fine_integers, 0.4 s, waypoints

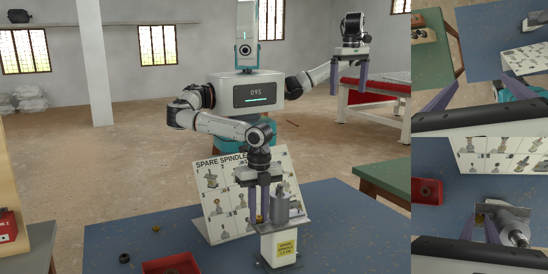R 584 -221 172, 1 0 -100, 6 100 0, 24. L 341 300 478, 0 0 -100, 0 -100 0, 128. Base. Camera 1348 -641 689, -91 31 -29, 33 94 -4
58433,-22088,17204,952,31348,-1,2420,34140,30034,47751,31413,-5,6,12800,0,0,0

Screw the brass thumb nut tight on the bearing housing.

58602,-22163,17400,13710,28238,-23,0,34186,30035,47727,31414,-5,3,12800,-18,-3,1
